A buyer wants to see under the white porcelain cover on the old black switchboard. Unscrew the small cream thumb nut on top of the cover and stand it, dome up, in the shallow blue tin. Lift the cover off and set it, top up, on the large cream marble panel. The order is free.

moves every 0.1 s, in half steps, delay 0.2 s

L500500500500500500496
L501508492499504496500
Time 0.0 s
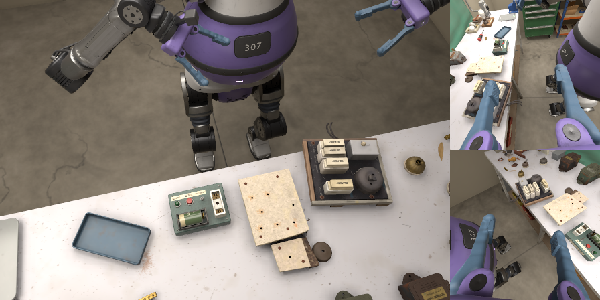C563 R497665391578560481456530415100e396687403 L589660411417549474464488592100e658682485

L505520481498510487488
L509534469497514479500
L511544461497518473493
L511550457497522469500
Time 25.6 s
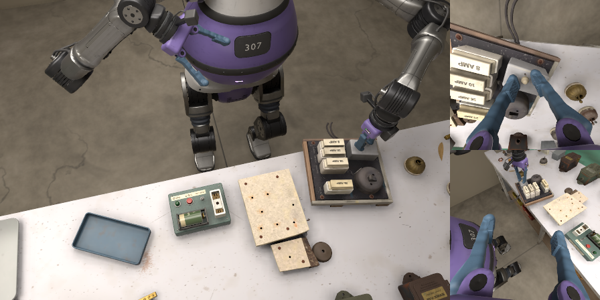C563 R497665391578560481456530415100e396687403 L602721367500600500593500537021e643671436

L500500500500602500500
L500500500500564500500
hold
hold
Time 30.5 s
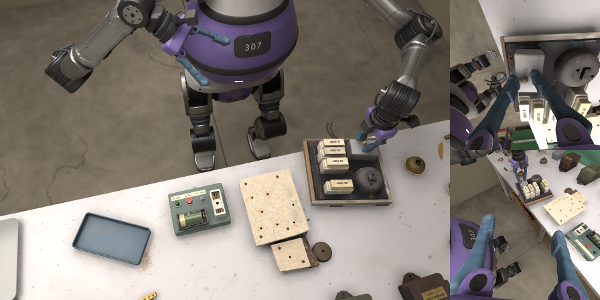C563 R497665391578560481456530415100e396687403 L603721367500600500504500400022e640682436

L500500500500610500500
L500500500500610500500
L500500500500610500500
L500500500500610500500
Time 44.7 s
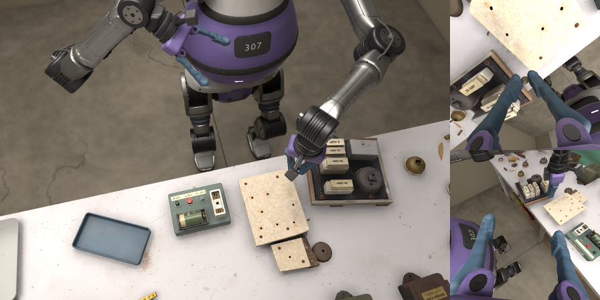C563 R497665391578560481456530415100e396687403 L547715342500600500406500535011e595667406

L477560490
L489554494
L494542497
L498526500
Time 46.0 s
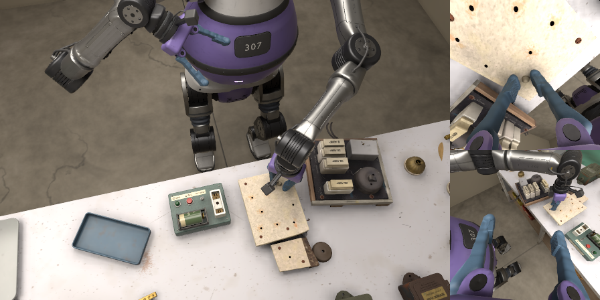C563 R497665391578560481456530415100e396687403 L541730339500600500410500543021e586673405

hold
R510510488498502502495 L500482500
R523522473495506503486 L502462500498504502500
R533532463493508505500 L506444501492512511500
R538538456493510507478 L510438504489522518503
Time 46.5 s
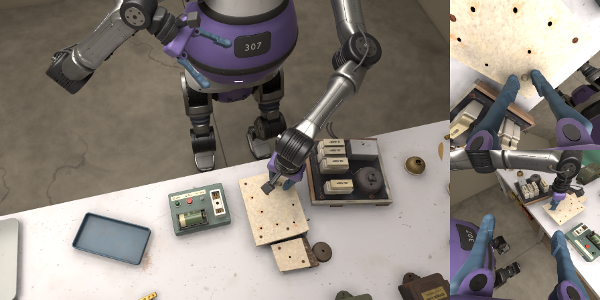C563 R499667388577561479455528415099e398688401 L541726339500600499410500544022e587671405

R541540452493512507500 L519440505488526522503
R541540452491512507491 L529450509486526522508
R539542452491512505500 L546468516486526522500
R541542452491512505491 L565482521486528522506
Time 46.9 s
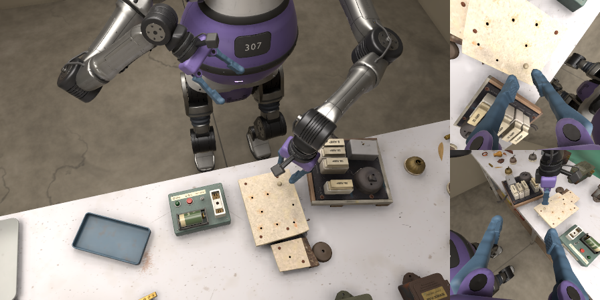C563 R508676378571563470447521418068e406691396 L545714341484598491420492559030e603670408

R541540452493512507500 L577490525488528524500
R541540452493512507491 L583494526488528524507
R541540452491512507500 L584496529488528522500
R541540452491512507491 L582496528486526522507
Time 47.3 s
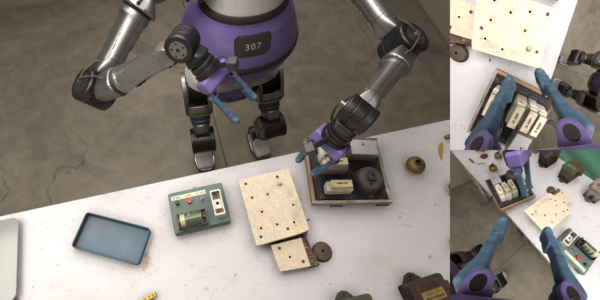C563 R517685367566565461439514422050e415696392 L561711346465593486436487576043e624675419

R539540452491510507500 L582496528486526522500
R539542452491510507493 L584496529488528522506
R538542454493510505500 L584496529488528522500
R538544456493510505496 L584496529486528522507
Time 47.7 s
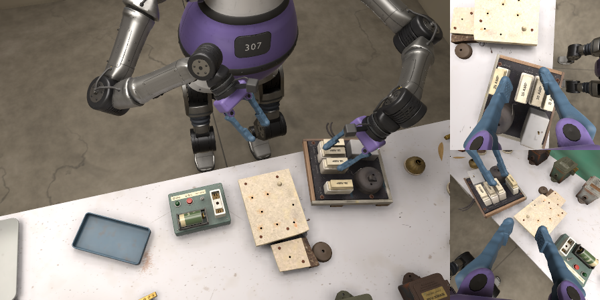C563 R525694357559565452433506426034e424699390 L579709352447584486455487589056e638680433

R535548459493508503500 L584496531486526522500
R531552463495506503500 L584496531486528522507
R528556468498504502500 L582494530486528522500
R525556474 L582496530486528522506
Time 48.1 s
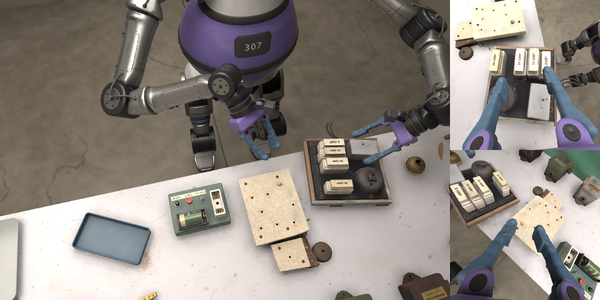C563 R533704348554565446429500430030e432703389 L598708359431572490477491597070e645682443

R518548481 L574504529486526522500
R513534486 L562512527488524520500
R508518491 L528522517494516511500
L493526505
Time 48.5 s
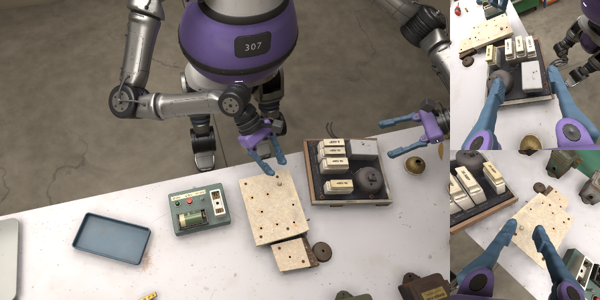C563 R538715343553565445428500431030e435707391 L615709365419558498497499600076e646684445

L484518499
hold
L500502500
hold
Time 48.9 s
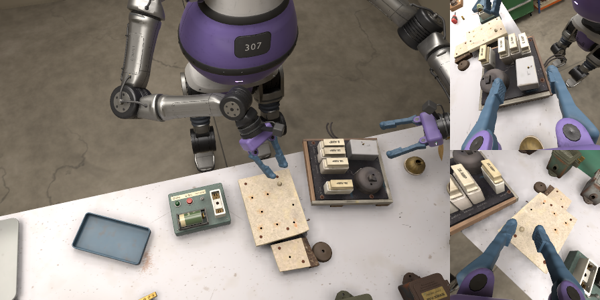C563 R538715343553564445428500430030e435707391 L614713366418557500499500600076e645685444

R500502500 L498502500
R505512495 L490512498
R510526490 L480528499500502500500
R517540485 L470542499500504500500
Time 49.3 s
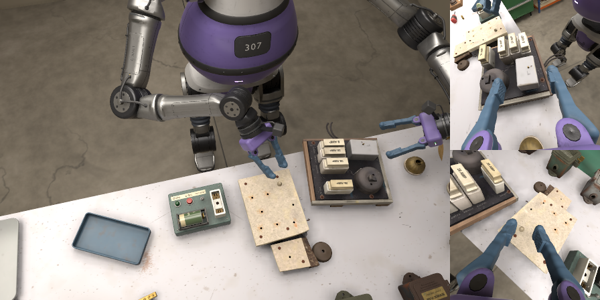C563 R538716342553564445428500431030e436707391 L613714366418557500499500600076e645686445

R519546483 L464548500500506500500
R517542487 L464544500
R510532491 L465536500
R505522497 L474522500
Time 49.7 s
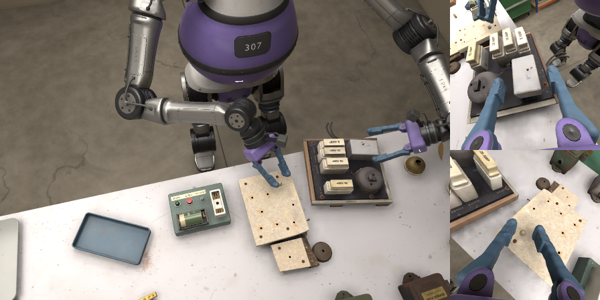C563 R542726339553565445428500431030e439710393 L605723365418557502503500600076e642690444

R502512498 L482514501
R500504498
L498502500
hold
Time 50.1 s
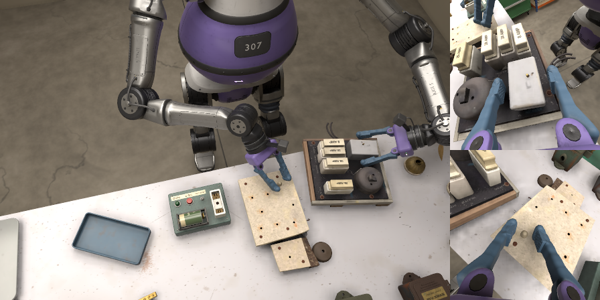C563 R543728338553564445428500431030e439711394 L601727366418557502503500600076e641692444

R500506498500500500490 L500500500500500500460
R500506498500500500490 L500500500500502500460
R500506498500500500490 L500500498500500500460
R500504500500500500479 L500500498500500500460
L500500500500500500490
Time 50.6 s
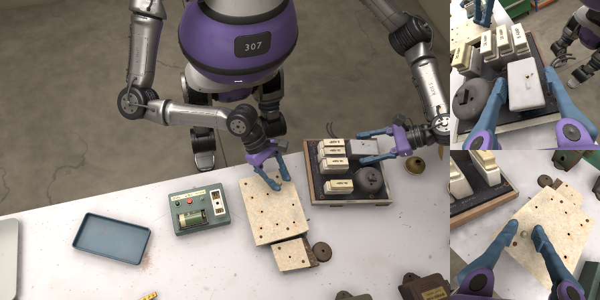C563 R542728338553564445428500430020e439711394 L601727366418558503503500600049e641692444

L500500500500500500490
L500500500500500500490
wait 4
R500494500 L500486500
R500482500 L500472498
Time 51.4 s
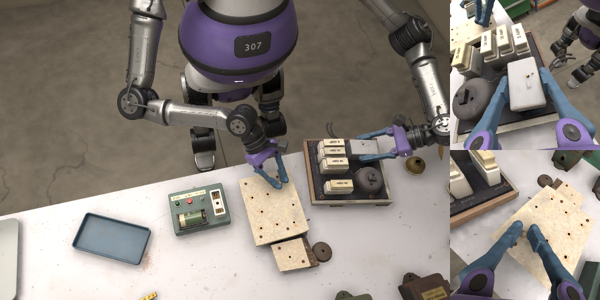C563 R542728338554564445428500430011e439711394 L601727366418557503503500600048e641692444

R502468498 L500456498
R500462498 L500450500
R500468500 L502458502
R500478500 L502470500
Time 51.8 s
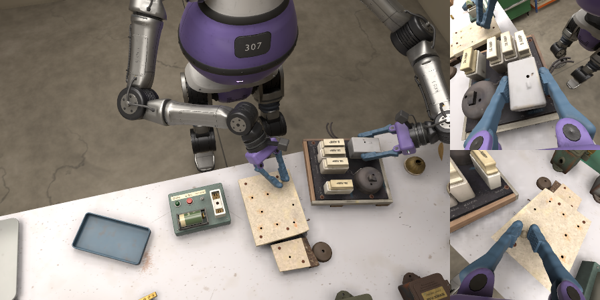C563 R543724338553564445428500430011e440709392 L601720365418558503503500600048e642690444

R500488500 L500484500
hold
hold
hold
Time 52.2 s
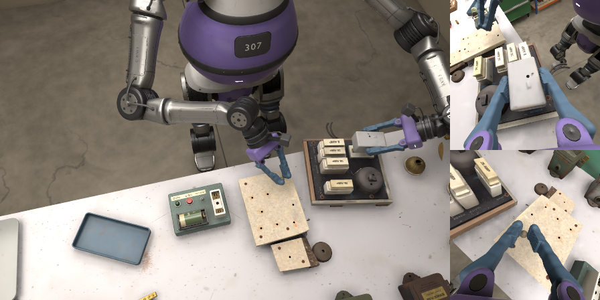C563 R543720338553564445428500430011e440708391 L601714366418558503503500600048e643688444

R479486492502504500500 L494482497
R456468484502508500500 L483466491500498500500
R435452479500512500500 L461468477500490500500
R419448474500516500500 L441482464500480500500
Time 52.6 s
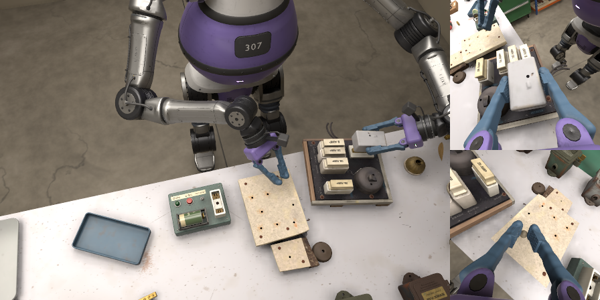C563 R538716336552564444426501433011e437707391 L600711365418558502502500600048e643687443

R410454468500518500500 L431494456500474500500
R406466466500518502500 L429500453498470500500
R403482465500520502500 L427502453498470502500
R400496467500522500500 L429502453500470502500
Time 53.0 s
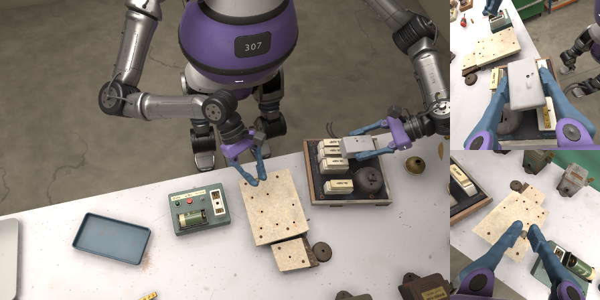C563 R519707330544564437418500442011e425702391 L585709356419558488485500599048e641689441

R398502466500524500500 L427502453500470500500
R398504466500524500500 L427502453498472500500
R399504464500522500500e443480525 L429502455498472500500
R399504464500522500500 L429500453500470500500
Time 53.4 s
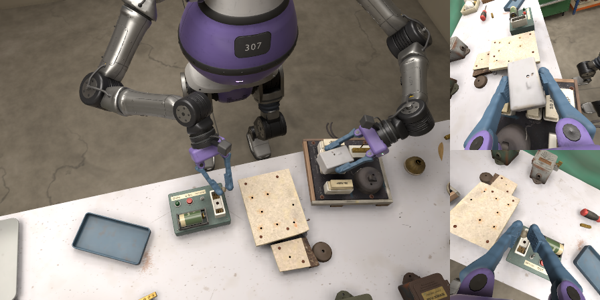C563 R497706323533564431410500457011e413700396 L569709346424558471464500593048e636691437

R398502466500522500500 L429500453500470500500
R398504466500522502500 L429502453500470500500
R398504466500524502500 L429502455498470500500
R398504466500524500500 L429502455498470500500e452504463
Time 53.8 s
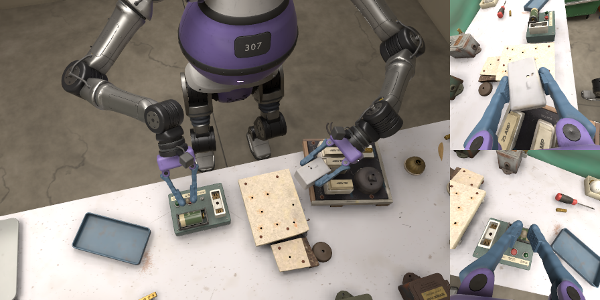C563 R474707315521564426404500473011e402695402 L554709335432558455445499583048e629691430

R398504466500522500500 L431506456500472500500
R398506466500522500500 L434512456500474500500
R402514469500520500500 L451532467498480500500
R410524470500518500500 L471552481498488500500
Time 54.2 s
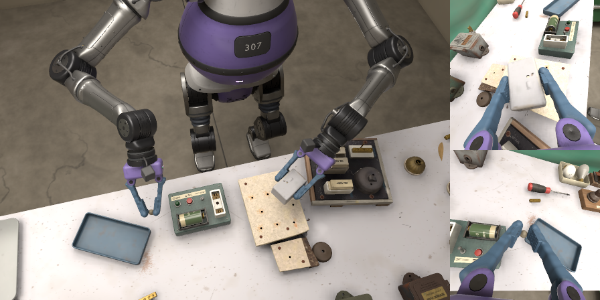C563 R452708308508565424401500490011e394691407 L538711326442558442429499570048e617692421

R421540474500512502500 L486552489
R431552478500508502500 L495538495
R440562482 L498520498
R452564486
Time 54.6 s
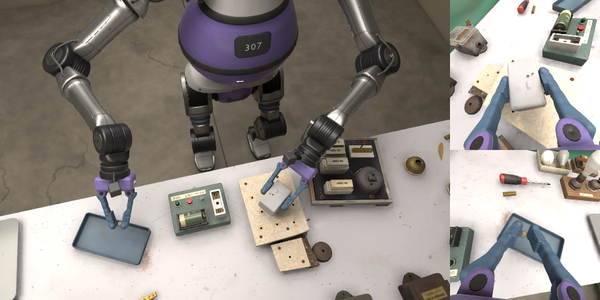C563 R434717302500565424400500500011e391690411 L534721323445557439425500567048e612696421

R464554488
R473540491
R486522498
R498506500
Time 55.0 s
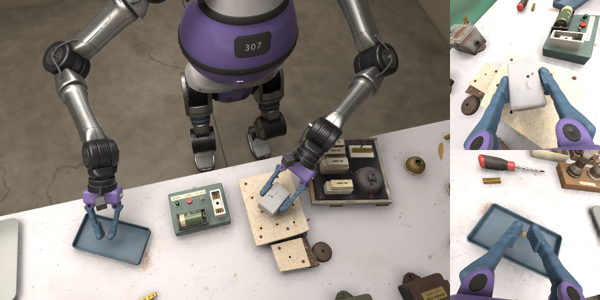C563 R425728299500565424400500500011e390692414 L534721323445557439425500567048e612696421

hold
hold
R500514500 L500508500
R500530500e502504502 L500516502
R500538500 L500522502
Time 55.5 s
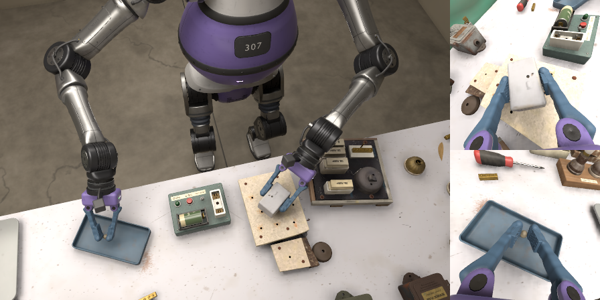C563 R424729299500565424400500500011e391693414 L534721323445557439425500567048e612696421

R500534500 L500520500
R500526502 L500514500
R500514500 L500508500
R500506500 L500504500
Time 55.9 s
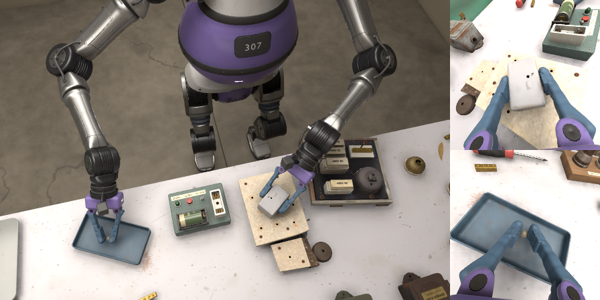C563 R424737299500565424400500500011e392695414 L534726323445557439425500567048e611698422

hold
hold
R500502500500500500519 L500504500500500500527
hold
hold
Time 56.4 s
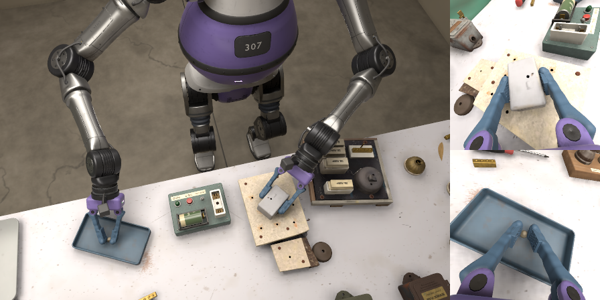C563 R424738299500564423400500500011e392695414 L534726323445557439425500567048e611698422

hold
hold
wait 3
R502486500 L507482507
R502466502 L514460515
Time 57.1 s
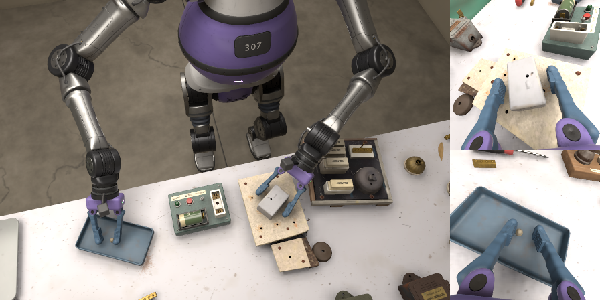C563 R424738299500564423400500500030e392695414 L534727323445557439425500567075e611698422

R500438514 L519440521
R499422530 L522428526
R499414540 L524416526
R501414541 L522414524
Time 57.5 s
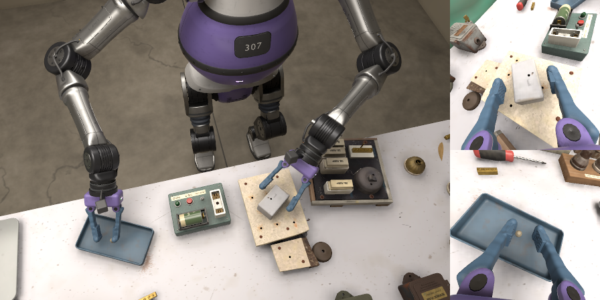C563 R424728302500564423400500500030e387689416 L537717327445557439425500566075e617695423

R500430535 L517428519
R500450524 L512448514
R500476512 L505472507
R499492504
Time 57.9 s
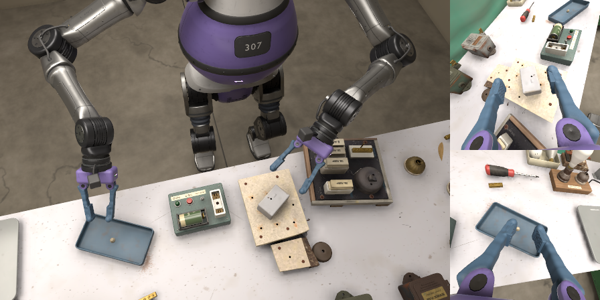C563 R424712310500564423400500500030e382680420 L541700332445557439425500566075e623689424

hold
L500502500
hold
hold
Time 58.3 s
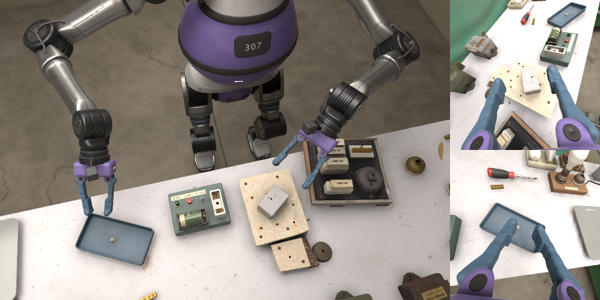C563 R424710311500565424400500500030e381679420 L542698332445557439425500567075e623688424

hold
hold
hold
hold
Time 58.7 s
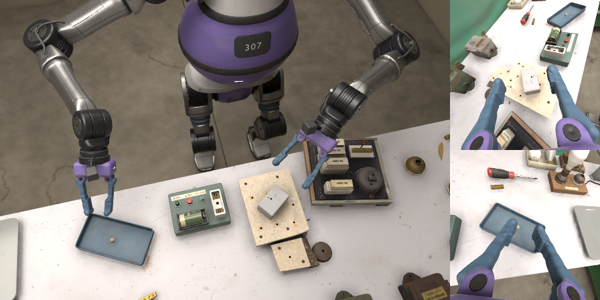C563 R424710311500565424400500500030e381679420 L542698332445557439425500567075e623688424

hold
hold
